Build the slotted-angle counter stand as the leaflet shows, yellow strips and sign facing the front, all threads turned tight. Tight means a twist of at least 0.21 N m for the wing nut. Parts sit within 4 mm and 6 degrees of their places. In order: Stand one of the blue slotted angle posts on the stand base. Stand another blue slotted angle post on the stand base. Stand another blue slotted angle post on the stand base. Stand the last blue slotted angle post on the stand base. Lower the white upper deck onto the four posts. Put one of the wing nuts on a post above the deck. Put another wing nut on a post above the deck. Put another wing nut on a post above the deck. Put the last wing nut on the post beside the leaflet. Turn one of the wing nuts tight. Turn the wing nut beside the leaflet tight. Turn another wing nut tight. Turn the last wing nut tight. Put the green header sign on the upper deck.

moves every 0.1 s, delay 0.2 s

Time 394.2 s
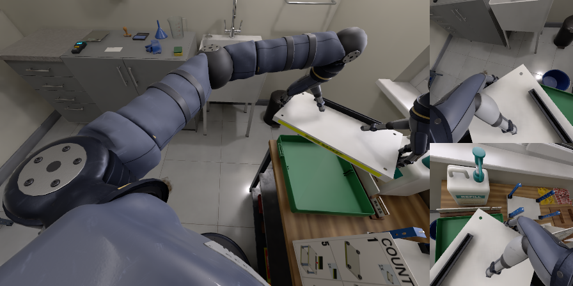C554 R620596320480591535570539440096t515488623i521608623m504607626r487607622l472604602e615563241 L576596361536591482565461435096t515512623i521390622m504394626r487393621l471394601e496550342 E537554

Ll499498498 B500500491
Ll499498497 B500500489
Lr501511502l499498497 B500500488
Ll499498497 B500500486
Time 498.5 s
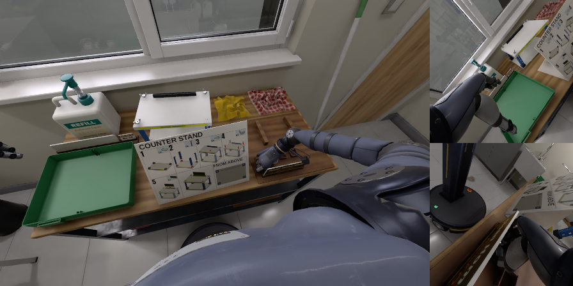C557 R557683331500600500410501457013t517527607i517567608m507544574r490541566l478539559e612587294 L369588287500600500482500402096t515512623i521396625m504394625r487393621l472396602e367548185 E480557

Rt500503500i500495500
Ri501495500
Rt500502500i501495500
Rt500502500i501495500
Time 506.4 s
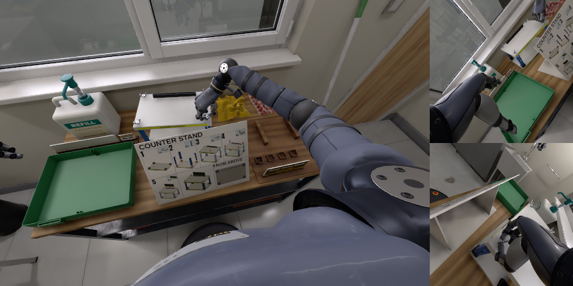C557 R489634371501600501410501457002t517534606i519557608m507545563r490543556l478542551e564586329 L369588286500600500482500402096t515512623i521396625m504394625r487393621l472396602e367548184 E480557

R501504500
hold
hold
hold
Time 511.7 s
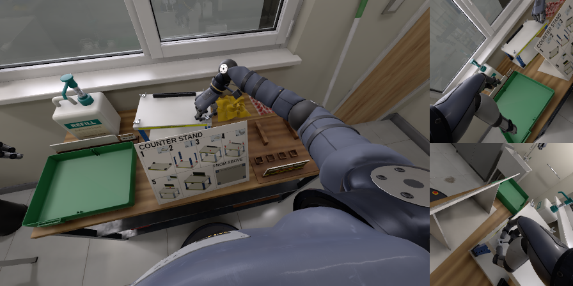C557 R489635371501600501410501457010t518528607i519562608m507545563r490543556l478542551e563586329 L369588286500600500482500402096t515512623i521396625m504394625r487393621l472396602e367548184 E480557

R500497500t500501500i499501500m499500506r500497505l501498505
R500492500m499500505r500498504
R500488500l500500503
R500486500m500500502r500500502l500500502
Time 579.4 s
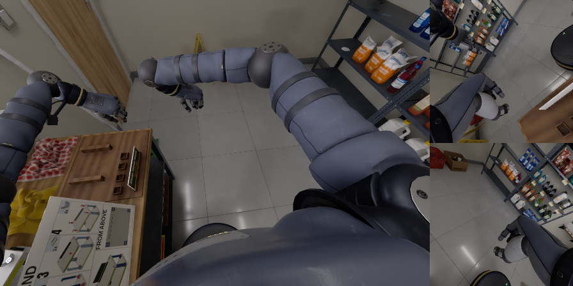C556 R476615369501600501589499545006t515531625i516562625m506544575r491541566l479539559e528553339 L403621359498597524400499497007t515469624i515438625m506456574r490460566l479461559e385577274 E480557

B500500536
R502497496 L502498497 B500500520
L503499501
R504501503 L504500504500501500500
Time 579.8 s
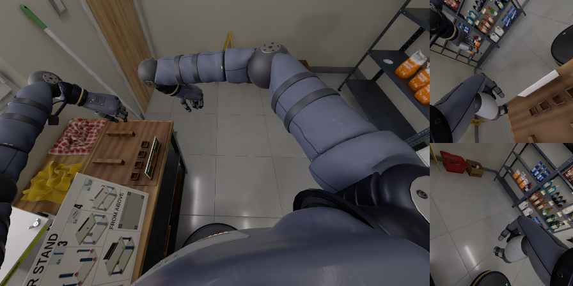C557 R476616369501600500589499545006t515531625i516562625m506544575r491541566l479539559e529553337 L404622358498597523400499497007t515469624i515438625m506456574r490460566l479461559e386577272 E480557

hold
hold
hold
hold
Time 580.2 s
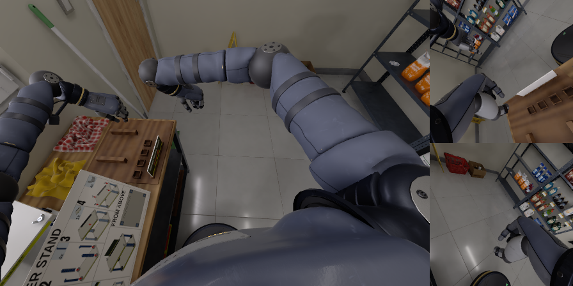C557 R476616369501600500589499545006t515531625i516562625m506544575r491541566l479539559e528553336 L404622358499597523400499498007t515469624i515438625m506456574r490460566l479461559e385577272 E480557

hold
hold
E502500
E514498
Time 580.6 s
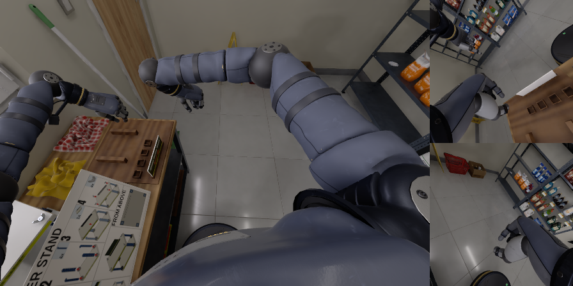C557 R476616369501600500589499545006t515531625i516562625m506544575r491541566l479539559e529553337 L404621358499597524400499498007t515469624i515438625m506456574r490460566l479461559e385577273 E480557

E537493
E566487
E597481
E624476
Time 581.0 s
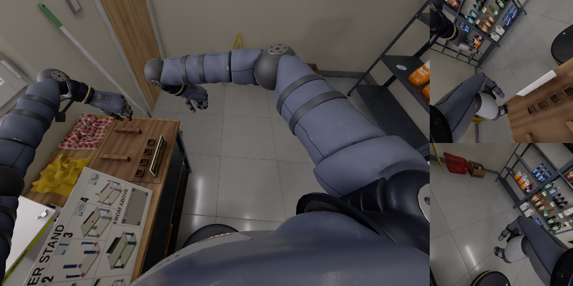C556 R483616370501600500591499540006t515531625i516562625m506544575r491541566l479539559e534553335 L410622363500597523400499503007t515469624i515438625m506456574r490460566l479461559e388577278 E483556

E645472
E659469
E664468
E660468
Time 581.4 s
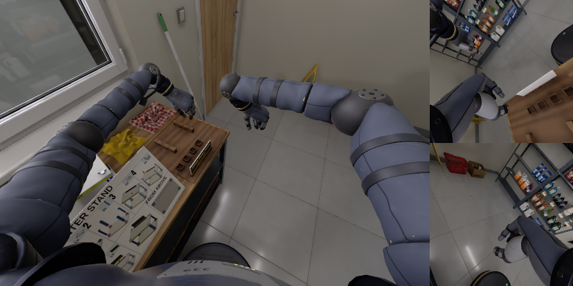C551 R547618359501600499600499494006t515531625i516562625m506544575r491541566l479539559e576554305 L480623386511597521413499549007t515469624i515438625m506456574r490460566l479461559e420579322 E510551

E648471
E629475
E602480
E571486
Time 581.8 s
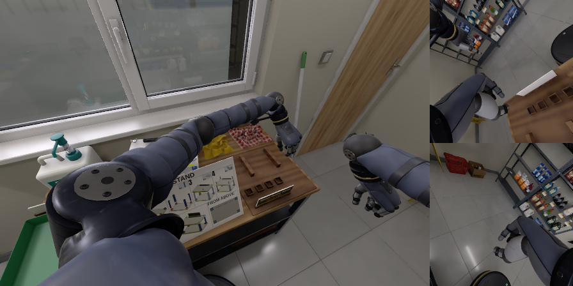C542 R621620286500600499568499426006t515531625i516562625m506544575r491541566l479539559e605557227 L591626353522597508471499596007t515469624i515438625m506456574r490460566l479461559e504581348 E554543

hold
hold
hold
hold
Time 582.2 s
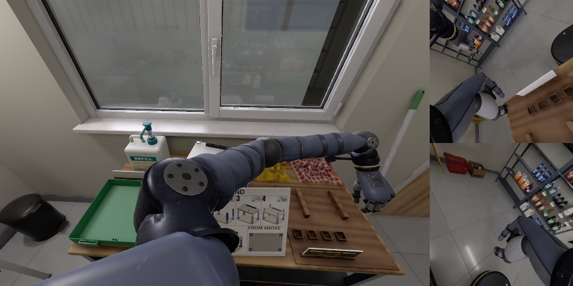C539 R632622247500600499543499410006t515531625i516562625m506544575r491541566l479539559e599558195 L623627320523597501500499600007t515469624i515438625m506456574r490460566l479461559e538583340 E571539

hold
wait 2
L494499502500497500500
L487497506500493501500
L475495512499487501500
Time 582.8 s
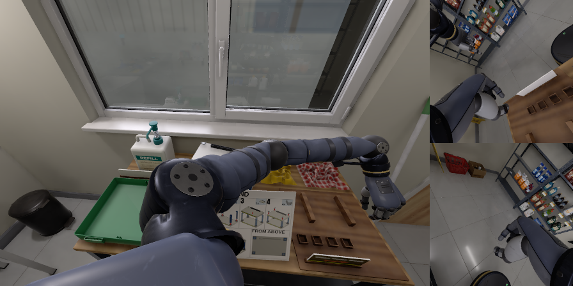C539 R633622244500600499542499409006t515531625i516562625m506544575r491541566l479539559e599558193 L625627317523597500502499600007t515469624i515438625m506456574r490460566l479461559e540583339 E572539

L465493516499481501500
L455492521499476501500
L449490523498473502500
L447489523498472502500
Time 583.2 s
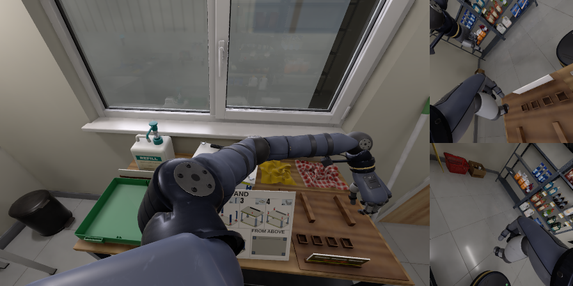C539 R632622244500600499542499409006t515531625i516562625m506544575r491541566l479539559e599559193 L613625323521598505479499598007t515469624i515438625m506456574r490460566l479461559e520586352 E572539

L448489523498472502500
L448490523498472503500e434470519
L448491523498472503500
L448493524498472502500
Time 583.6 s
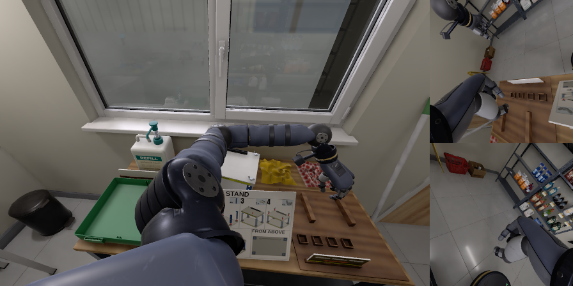C539 R633622244500600499542499409006t515531625i516562625m506544575r491541566l479539559e599558193 L591621334516598511441500581007t515469624i515438625m506456574r490460566l479461559e491578364 E572539

L448494524498472502500
L448496525498472501500
L448498525498472501500
L447499525497471501500e457440480
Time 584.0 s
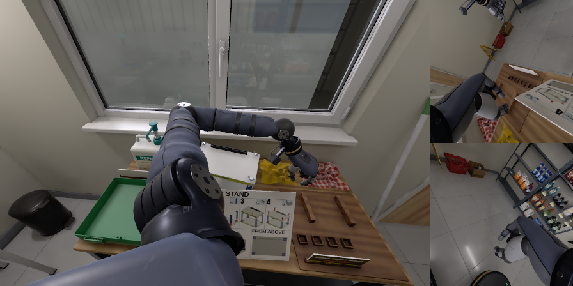C539 R633622244500600499542499409006t515531625i516562625m506544575r491541566l479539559e599559193 L568618344508599513413500549007t515469624i515438625m506456574r490460566l479461559e464556364 E572539

L447499525497471501500e463446475
L447499525497472500500e468453472
L447501525498472501500e469462471
L448501526498471500500e469475471
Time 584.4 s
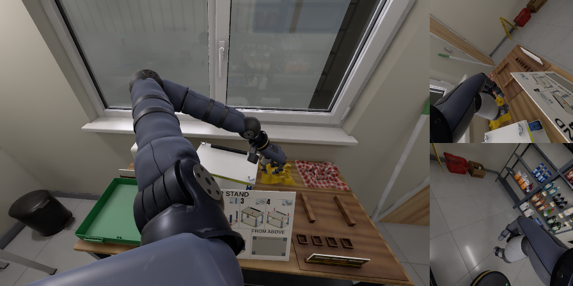C539 R633622244500600499542499409006t515531625i516562625m506544575r491541566l479539559e599559193 L545617356502599512400501509007t515469624i515438625m506456574r490460566l479461559e448531355 E572539

L448502526498471500500e468488472
L448505525498472500500e467499473
L448510525498472500500e468507475
L448514525498471499500e470513476
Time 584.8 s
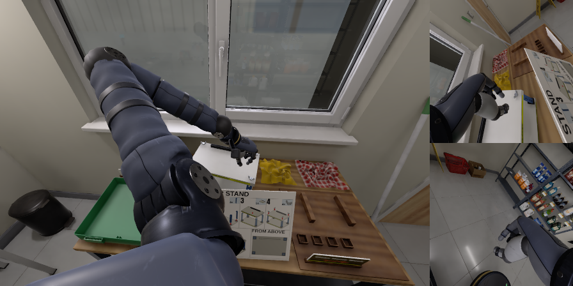C539 R633622244500600499542499409006t515531625i516562625m506544575r491541566l479539559e599559193 L523618367498600508405501467007t515469624i515438625m506456574r490460566l479461559e434525342 E572539

L449516525498471499500e471517477
L449517524498472499500
L449517524499472499500
L449517524499472499500
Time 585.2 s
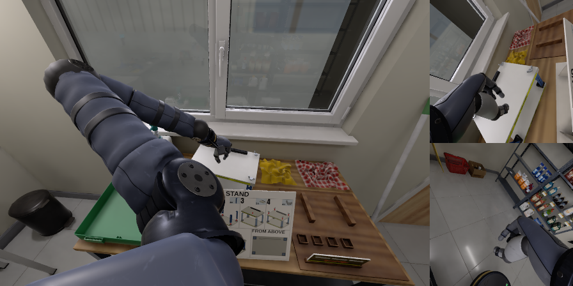C539 R633622244500600499542499409006t515531625i516562625m506544575r491541566l479539559e599559193 L503623376498600504424501435007t515469624i515438625m506456574r490460566l479461559e424530335 E572539

L450517524499472499500
L454515521499474499500
L461513518499478499500
L472509513499485499500
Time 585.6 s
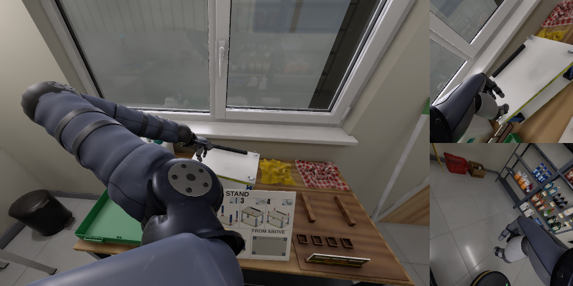C539 R633622244500600499542499409006t515531625i516562625m506544575r491541566l479539559e599558193 L479632388499600501462500408007t515469624i515438625m506456574r490460566l479461559e415539326 E572539

L484505508500491500500
L493502504500495500500
hold
hold
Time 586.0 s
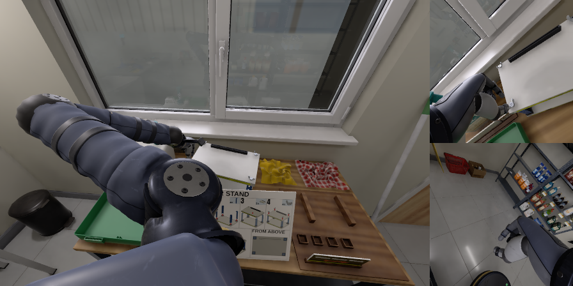C539 R633622244500600499542499409006t515531625i516562625m506544575r491541566l479539559e599558193 L469635393500600500480500402007t515469624i515438625m506456574r490460566l479461559e413542324 E572539

hold
L500494499
L500488499
L500478500
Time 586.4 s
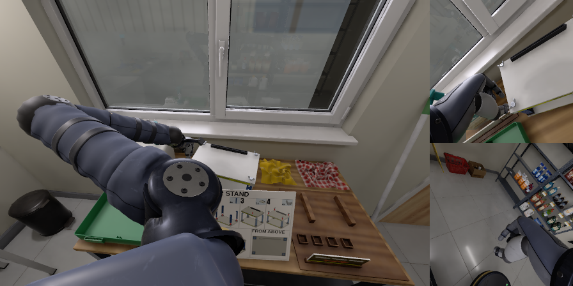C539 R633622244500600499542499409006t515531625i516562625m506544575r491541566l479539559e599558193 L468635393500600500482500402007t515469624i515438625m506456574r490460566l479461559e413542324 E572539

L500470500e501478492
L500466499
L500467499
L500475500
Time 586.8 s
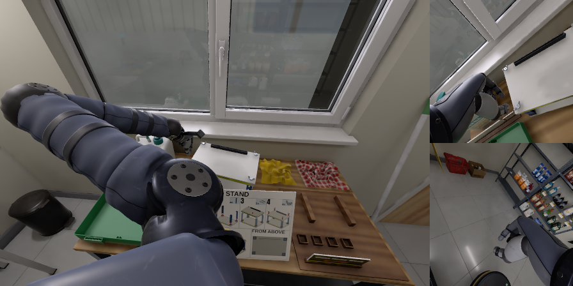C539 R633622244500600499542499409006t515531625i516562625m506544575r491541566l479539559e599559193 L468623393500600500482500402007t515469624i515438625m506456574r490460566l479461559e414533321 E572539

L500484500
L500493500
hold
hold
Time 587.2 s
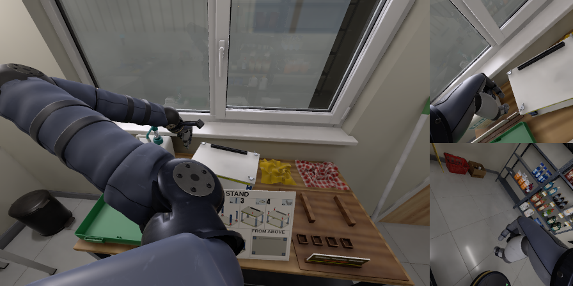C539 R633622244500600499542499409006t515531625i516562625m506544575r491541566l479539559e599559193 L468615393500600500482500402007t515469624i515438625m506456574r490460566l479461559e415527319 E572539

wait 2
L500499500
L499498502500498501500
L498496503499496501500
L497494504498494501500
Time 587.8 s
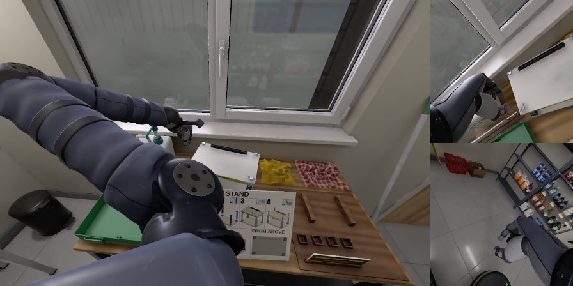C539 R633622244500600499542499409006t515531625i516562625m506544575r491541566l479539559e599559193 L468615393500600500482500402007t515469624i515438625m506456574r490460566l479461559e415526319 E572539

L496492506497492501500
L497490507497491502500
L499488507497492503500
L502486508497494505500
